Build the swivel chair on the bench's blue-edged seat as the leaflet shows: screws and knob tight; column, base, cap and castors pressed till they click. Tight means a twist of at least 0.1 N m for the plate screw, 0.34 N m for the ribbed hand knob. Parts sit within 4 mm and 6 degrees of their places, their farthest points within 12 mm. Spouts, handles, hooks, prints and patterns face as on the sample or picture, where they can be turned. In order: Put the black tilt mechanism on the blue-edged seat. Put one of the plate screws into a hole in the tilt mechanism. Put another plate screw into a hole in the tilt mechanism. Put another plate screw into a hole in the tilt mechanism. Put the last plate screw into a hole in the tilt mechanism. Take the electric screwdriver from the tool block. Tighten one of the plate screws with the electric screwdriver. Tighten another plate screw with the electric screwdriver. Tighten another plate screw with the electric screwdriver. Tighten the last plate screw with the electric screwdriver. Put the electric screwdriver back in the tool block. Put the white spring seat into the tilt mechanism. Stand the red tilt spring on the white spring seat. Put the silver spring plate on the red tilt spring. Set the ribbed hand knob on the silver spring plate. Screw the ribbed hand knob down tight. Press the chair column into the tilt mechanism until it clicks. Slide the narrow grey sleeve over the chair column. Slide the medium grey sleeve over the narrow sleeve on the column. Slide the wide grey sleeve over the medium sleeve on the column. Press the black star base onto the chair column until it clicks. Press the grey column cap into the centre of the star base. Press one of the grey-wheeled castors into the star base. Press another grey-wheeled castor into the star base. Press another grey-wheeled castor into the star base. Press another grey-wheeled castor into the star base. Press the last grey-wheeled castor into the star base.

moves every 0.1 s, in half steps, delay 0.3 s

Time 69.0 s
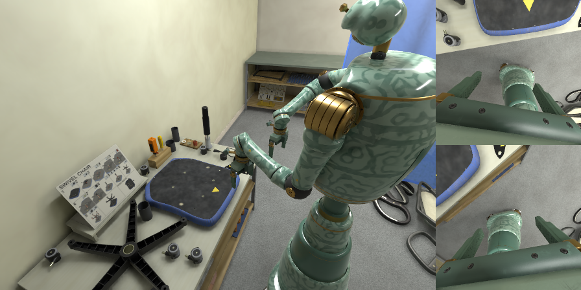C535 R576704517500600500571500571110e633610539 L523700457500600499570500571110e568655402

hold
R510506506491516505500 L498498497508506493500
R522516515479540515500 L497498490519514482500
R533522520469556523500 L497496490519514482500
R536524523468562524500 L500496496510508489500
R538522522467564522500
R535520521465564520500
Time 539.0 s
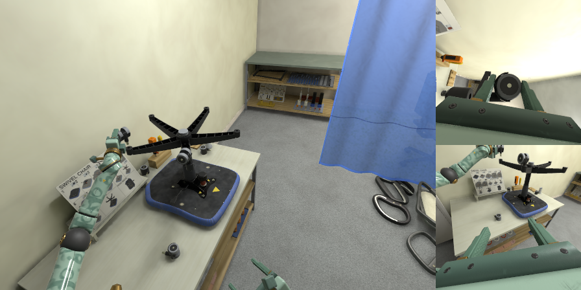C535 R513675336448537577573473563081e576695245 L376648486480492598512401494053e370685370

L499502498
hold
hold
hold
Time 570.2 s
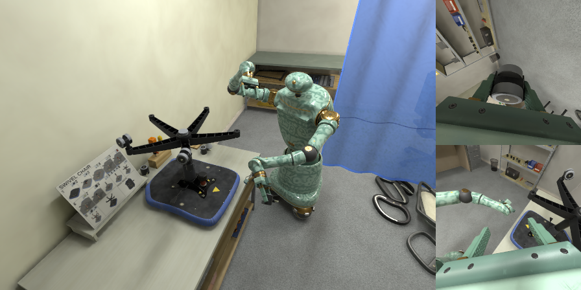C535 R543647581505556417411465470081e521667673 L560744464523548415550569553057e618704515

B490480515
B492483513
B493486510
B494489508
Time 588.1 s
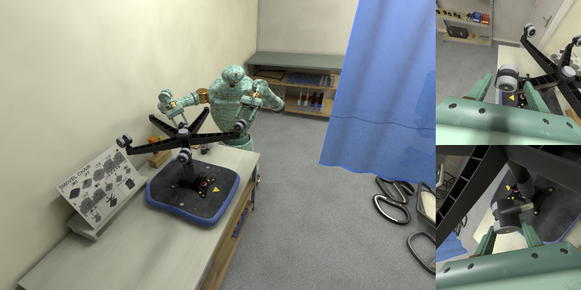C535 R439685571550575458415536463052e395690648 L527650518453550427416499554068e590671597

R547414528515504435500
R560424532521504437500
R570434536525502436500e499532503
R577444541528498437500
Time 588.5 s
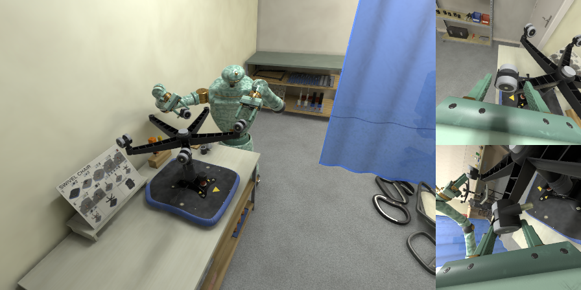C535 R446664576578548460439574470052e394688649 L527650518453550427416499554068e590671597

R584450544531496438500
R586454544534494439500
R581460543532492444500
R551476528520494463500
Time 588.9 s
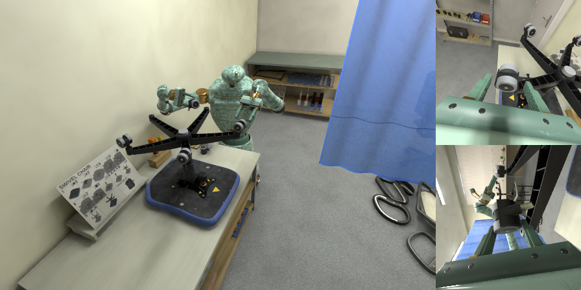C535 R461651583592516465479597489052e394693650 L527650518453550427416499554068e590671597

hold
hold
hold
R517504518
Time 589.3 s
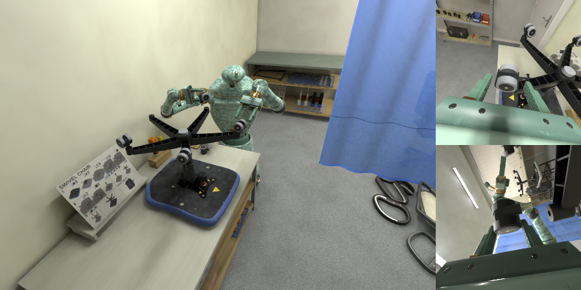C535 R475645590595491469512599508052e394700650 L527650518453550427416499554068e589671597

R533512532
R531518533
R520520523
R509518511
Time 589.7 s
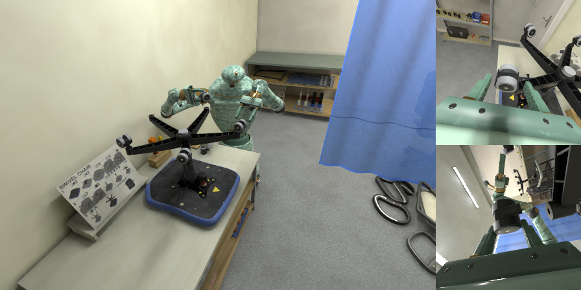C535 R477645592595491469512599508052e394700651 L527650518453550427416499554068e589671597

R502516503
R501510502
hold
hold
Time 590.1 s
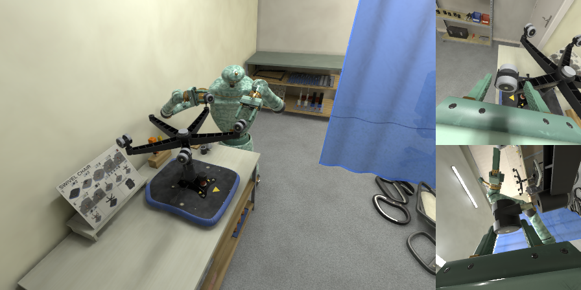C535 R480650596595491469512599507052e393702654 L527650518453550427416499554068e590671597

R501498502499500498500
hold
hold
hold
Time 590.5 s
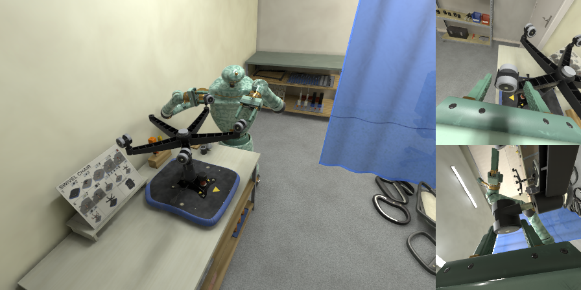C535 R480651596595491469512599507052e393703654 L527650518453550427416499554068e590671597

R499502503
R499506503
R499508503
R501508502
R501508502
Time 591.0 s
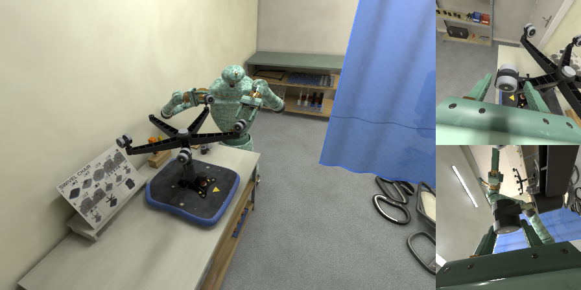C535 R480651596595490469513599507052e393704654 L527650518453550427416499554068e590671597

R501510502
R501510502
R501508502
R501508502
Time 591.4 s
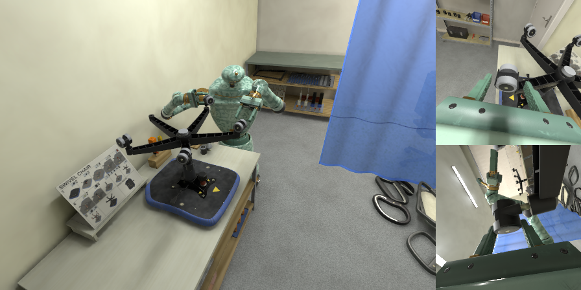C535 R480653596595490469513599507052e393705655 L527650518453550427416499554068e590671597

R501508502
R501506502
hold
R500500500
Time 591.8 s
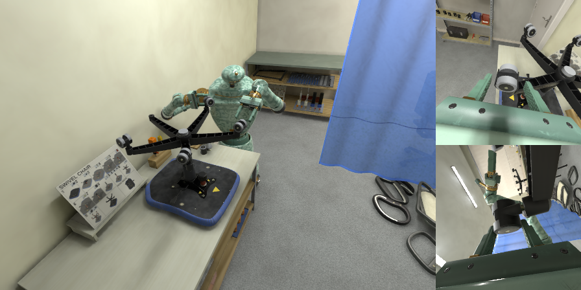C535 R480655596595490469513599507052e393707656 L527650518453550427416499554068e590671597

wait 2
R500504500
R500510500
R500514500
R500518500
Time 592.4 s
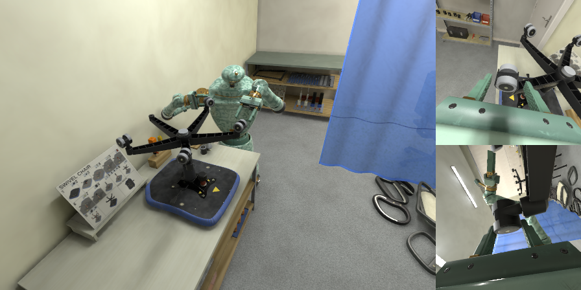C535 R480656596595490470513599507052e393707656 L527650518453550427416499554068e590671597

R501522497
R501526497
hold
hold
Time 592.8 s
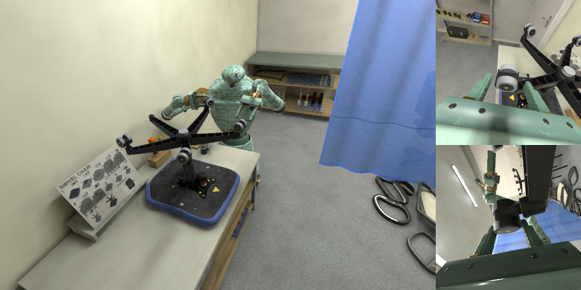C535 R480657597595490469513599506052e393708657 L527650519453550427416499554068e590671597

R499516498
R499506498503500501515
R499504498
hold
L500494504500500500500
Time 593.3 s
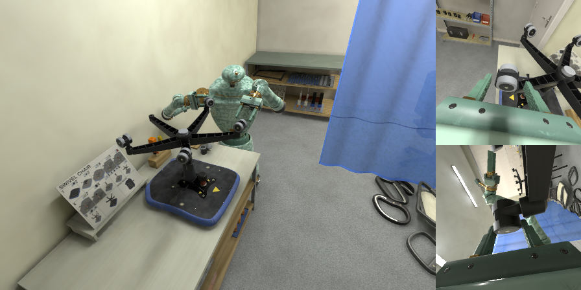C535 R480657597595490469513599506052e393708657 L527650519453550427416499554068e590671597

R498496504
R477490509
R457486514502498499500
R450506513516488488500e502530520
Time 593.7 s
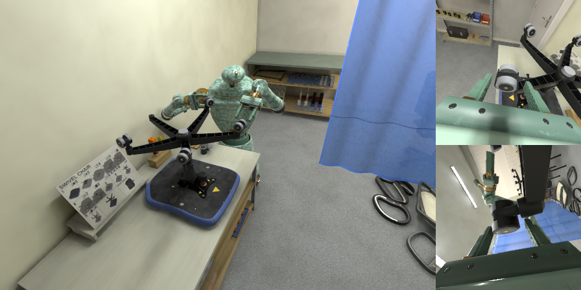C535 R480657596595490469512599507067e393708657 L527650518453550427416499554068e589671597

R453538507533480478500e523570507
R465576492545476474500e543600503
R480602486548478474512e559612502
R491614489544482481500e567610512
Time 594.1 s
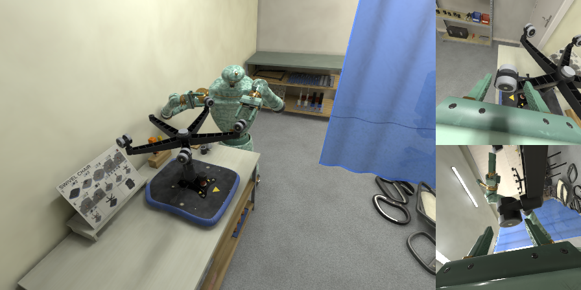C535 R473656598595489472515598512067e392710660 L527650519453550427416499554068e589671597

R496620493541486487500e559592526
R500622500540492493500e533564545
R501622509537496499500e509538559 L501500502
R500622516537498504500
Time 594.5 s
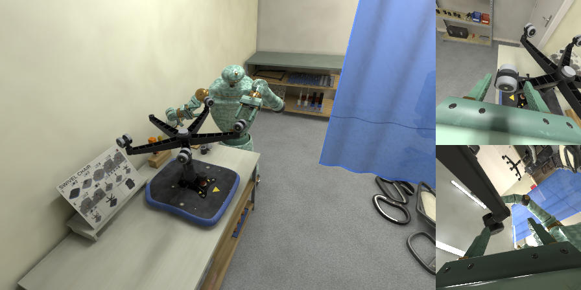C535 R467676596596480481527585546079e402732662 L527650518453551427416499554068e589671597

R502612520534500506500
R502572515522500506500
R501524506
hold
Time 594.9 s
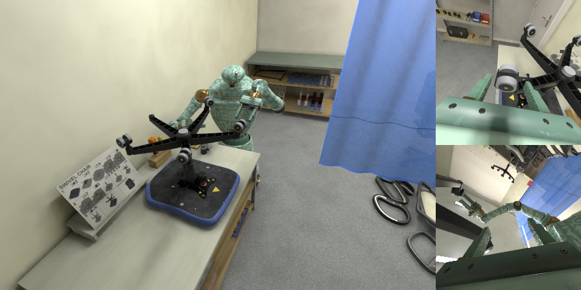C535 R467702597596483479527568569079e406742674 L527650518453551427416499554068e589671597

hold
R501500502
R500508504504500502500e505506504
R501528513512502505500e508512518
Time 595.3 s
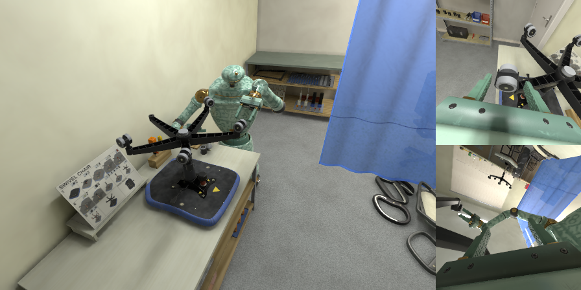C535 R467711599597487478525561575079e406742679 L527650518453551427416499554068e589671597

R498556524523504512500e512518537
R496582537535506516500e519522556
R491604547547512521500e524524572
R481616555555518526500e526520584
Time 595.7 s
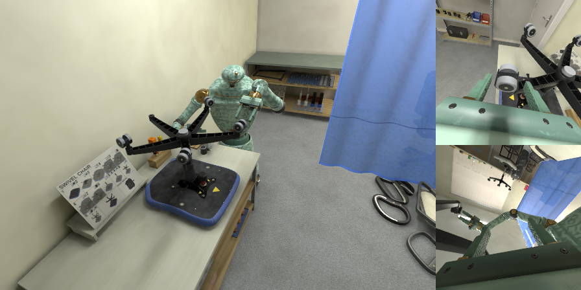C535 R467714600597490477525559577079e406744681 L527650518453551427416499554068e589671597

R471620561558522528500e527512589
R464616565558526528500e527504589
R461602564555528526500e524498581
R462580554546526524500e520492565
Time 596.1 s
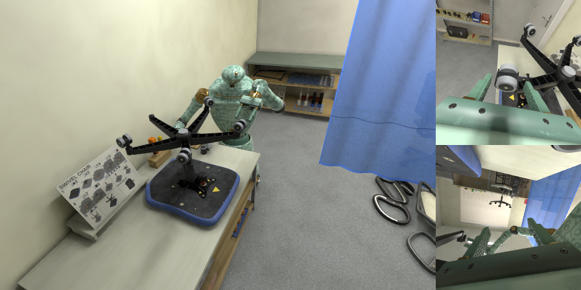C535 R465735610594513469525535590079e411748696 L527650518453551427416499554068e589671597

R472550540531518517500e511492542
R485526522517508509500e503494521
R495510507506502503500
R498500501
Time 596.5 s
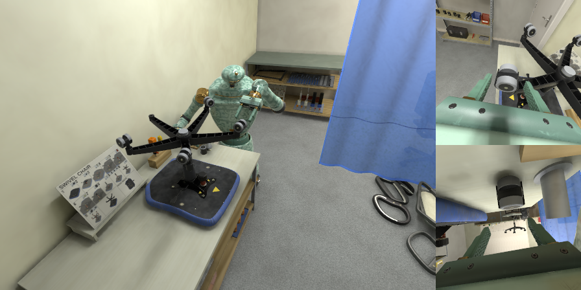C535 R456756623582544463539505592079e416748713 L527650518453551427416499554068e589671597

hold
hold
Re510508497
Re525522492
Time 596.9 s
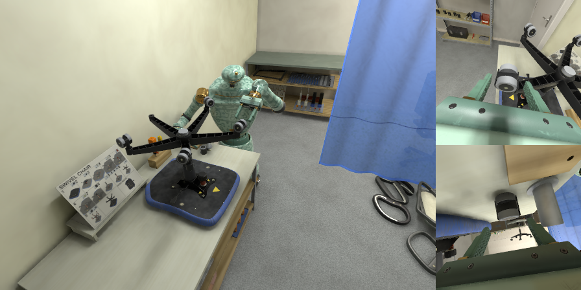C535 R454760625578550463543500590079e417748716 L527650518453551427416499554068e589671597

Re539530487
Re540530486
hold
hold
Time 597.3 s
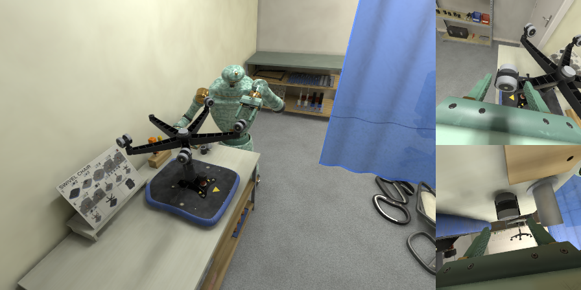C535 R454760625578550463543500590079e419750715 L527650518453551427416499554068e589671597

hold
R522526494500502500500e533518497
R542552489e561530494
R545552485500502500500
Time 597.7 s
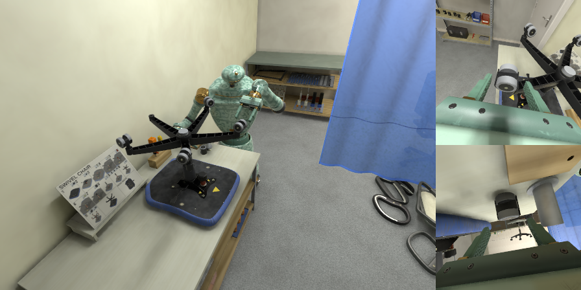C535 R454760625578550463543500590079e424753713 L527650518453551427416499554068e589671597

R532542488
R523532491
R515522494
R510510497
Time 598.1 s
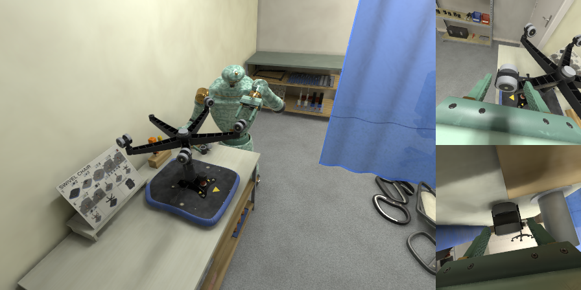C535 R462769623578550462544500590079e434758712 L527650518453551427416499554068e589671597

hold
hold
R498500501499500503460
R498500501499500503460
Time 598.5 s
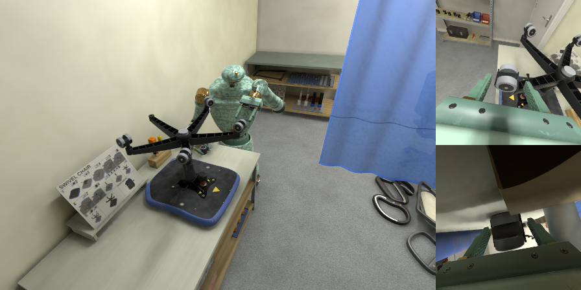C535 R465773622578550462544500590079e438760711 L527650518453551427416499554068e589671597

R499498503500500500460
R501498502500500500490
R500496500500500500490
R500482500500500500490e498500497
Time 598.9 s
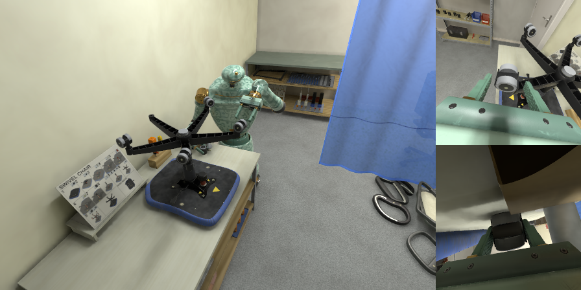C535 R465773622577551462544500590057e438760711 L527650518453551427416499554068e589671597

R500466500e488498495
R501444502e471492494
R501432502e458488492
R501454502
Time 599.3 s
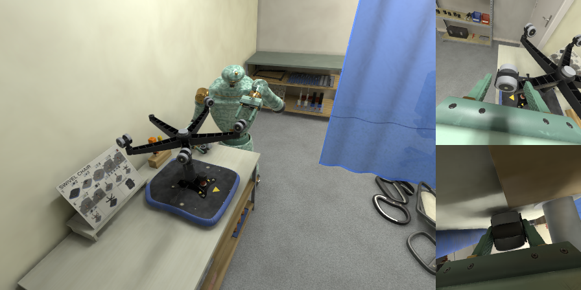C535 R465771622577551462544500590057e438760711 L527650518453551427416499554068e589671597

R501482502
hold
hold
R485464467486486515500
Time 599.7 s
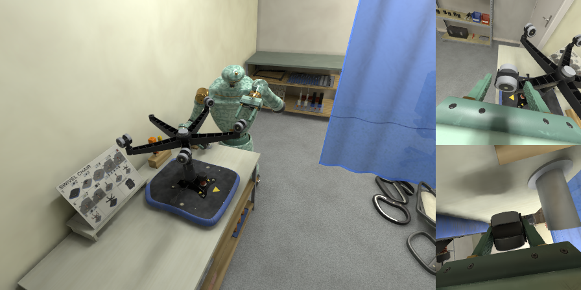C535 R465761622577551462544500590057e431758710 L527650518453551427416499554068e589671597

R470428434470474532500e420480396
R462410420464470537500e413466375
R462408423466470536500e424454378
R462406427466472536500e434440383
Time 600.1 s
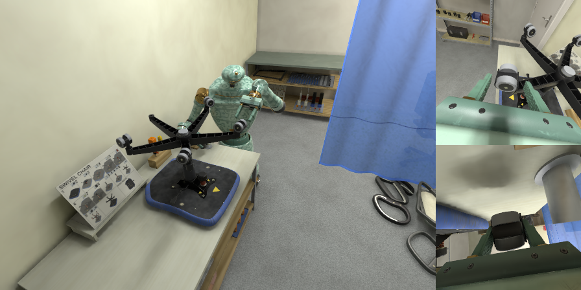C535 R463756617576554463538510592057e428757706 L527650518453550427416499554068e589671597

R462404427466474536500e443430392
R461400433468474537500e450420399
R457398439471474538500e459412406
R454394446471476538500e466408418
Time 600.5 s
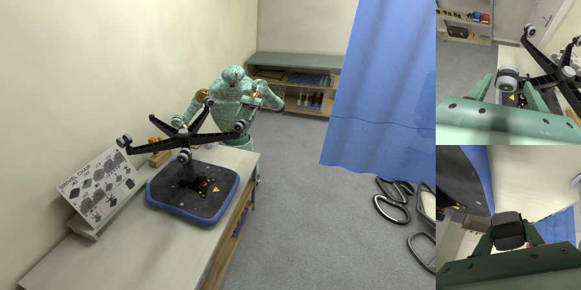C535 R455737600568564464510540591057e411747680 L527650518453550427416499554068e589671597

R451392452474478538500e474402427
R450390458475478540500e480400435
R449388460475478540500e487398443
R448388463478478541500e490394455
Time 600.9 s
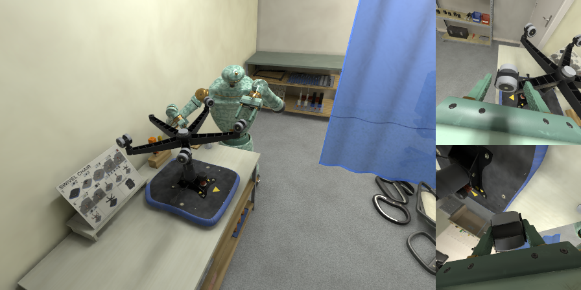C535 R445715587555574462479557580057e401728659 L527650518453551427416499554068e589671597

R446386467478478541500e490386467
R446384471478480541500e490384483
R443384473479480543500e498386489
R439386475480478544500e505388497
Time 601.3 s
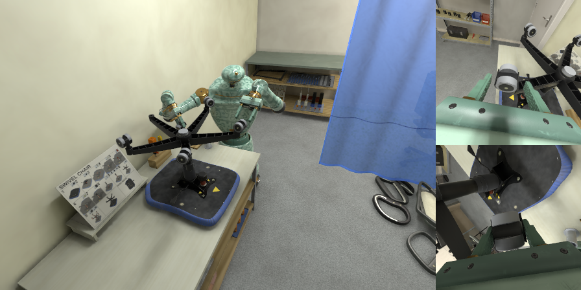C535 R434692578539582457449558564057e398706647 L527650518453551427416499554068e589671597

R436388477482476548500e513390499
R427394478485476550500e522394499
R421402479490474554500e532404495
R408424482499472558500e542416492
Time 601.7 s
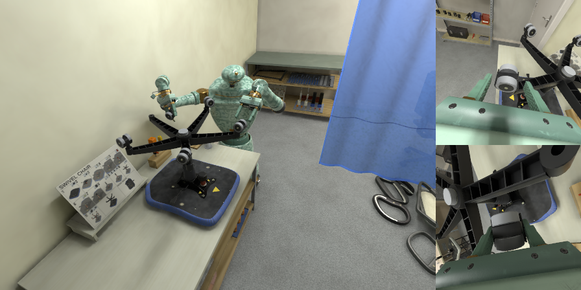C535 R422669572520585450423545546057e398681644 L527650518453550427416499554068e589671597

R405450484507472559500e543436486
R437476491506484538500e528466488
R480490498502494515500
R500498500
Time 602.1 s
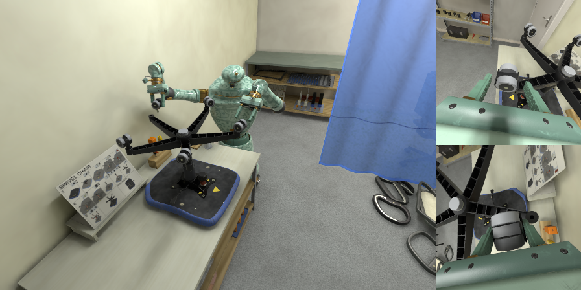C535 R403651568497586450404512526057e405660643 L527650518453551427416499554068e589671597

hold
R500502500
R497516499
R495530499
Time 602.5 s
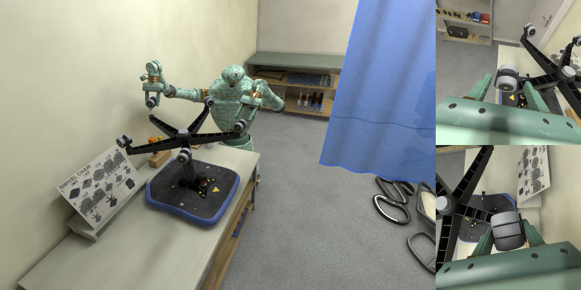C535 R398649567489586451402500521057e408656642 L527650518453551427416499554068e589671597

R496532498
R500524500
R501510502
R501502502
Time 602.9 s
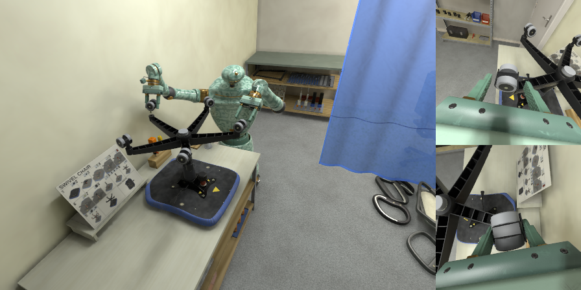C535 R397653566489586451402500521057e406659642 L527650518453551427416499554068e589671597

hold
hold
hold
hold
hold
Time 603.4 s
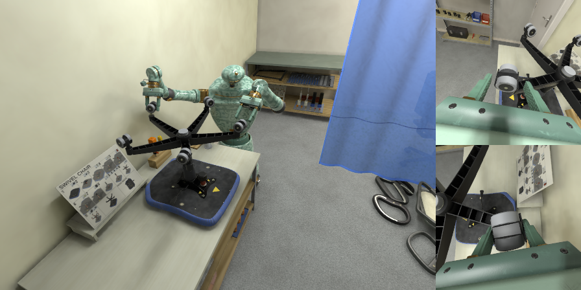C535 R397656566489587451402500521057e404662642 L527650518453551427416499554068e589671597

R500496504
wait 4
R501502502
R501506502
R499508503
R501508502
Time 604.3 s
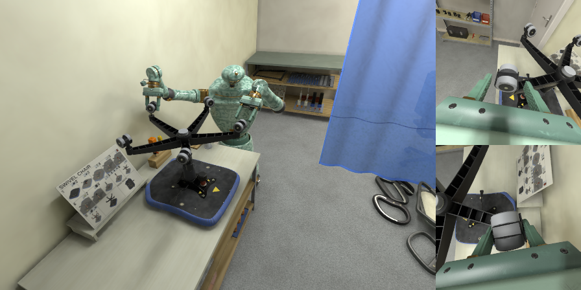C535 R397656567489587451402500521057e404661643 L527650518453551427416499554068e589671597

R501508502
R501508502
R499508503
R499508503
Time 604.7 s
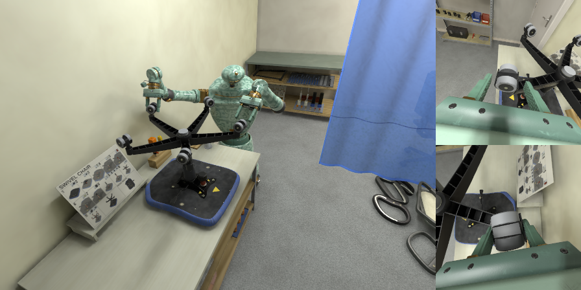C535 R397658567489586451402500521057e403663643 L527650518453551427416499554068e589671597

R501508502
R501508502
R501504502
hold
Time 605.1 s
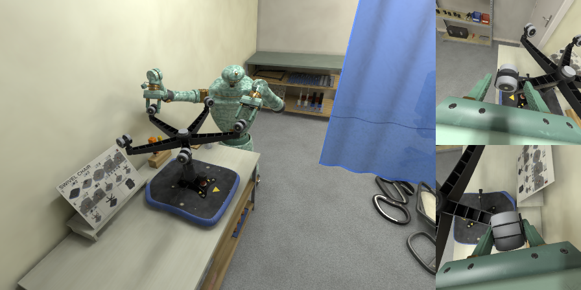C535 R397660567489586451402500521057e402665644 L527650518453551427416499554068e589671597

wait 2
R501504502
R501508502
R500514500
R499518498
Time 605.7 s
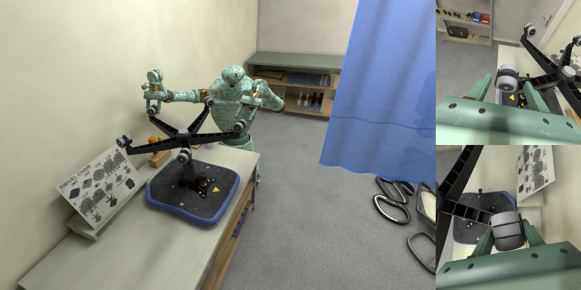C535 R397661567489586451402500521057e401666644 L527650518453551427416499554068e589671597

R499522498
R499526498
R499526498502502496500
hold
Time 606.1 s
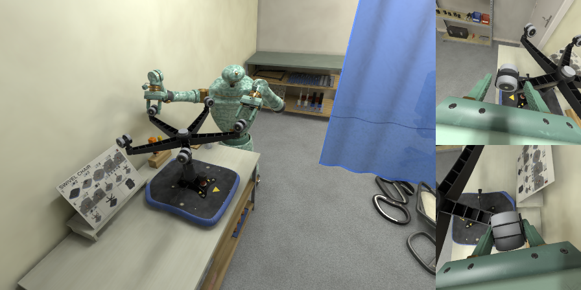C535 R397662567488586450402498521057e401667644 L527650519453550427416499554068e589671597

hold
R498516497
R498510497502502496511
R499508498
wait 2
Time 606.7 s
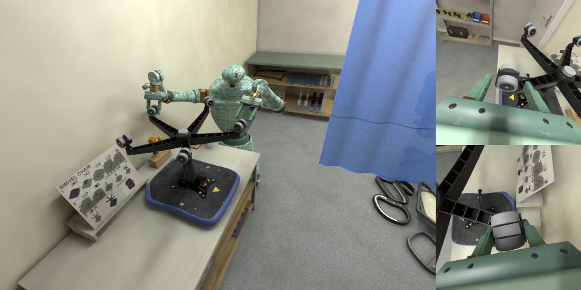C535 R397662567488586450402498521057e400667645 L527650518453550427416499554068e589671597

R500492504
R501478509
R505458516
R511432526
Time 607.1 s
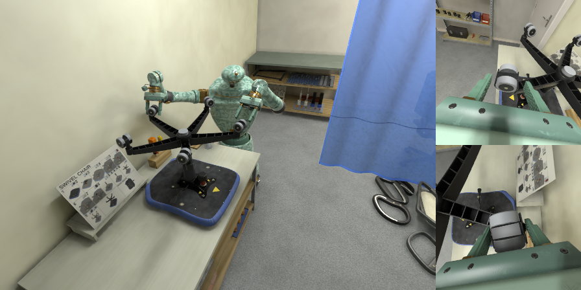C535 R397663567488586451402499522068e400667644 L527650518453551427416499554068e589671597

R519418536
R532416544e517424529
R544420548500500500532e516426539
R552424553
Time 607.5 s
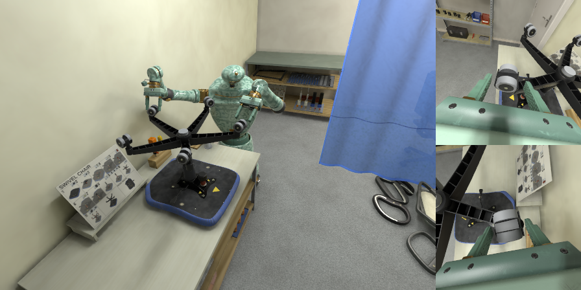C535 R397655570489586451402500522068e402661645 L527650518453551427416499554068e589671597

R555430551
R535458533
hold
R500500500
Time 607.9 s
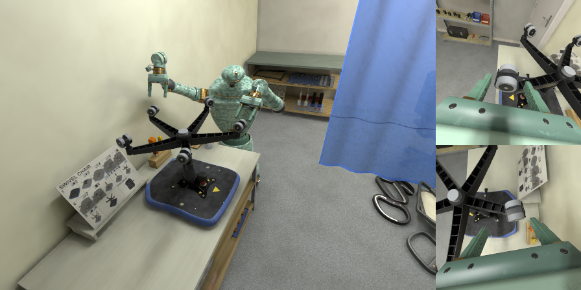C535 R406637579488586451403499522100e406646652 L527650518453550427416499554068e589671597

hold
hold
hold
hold
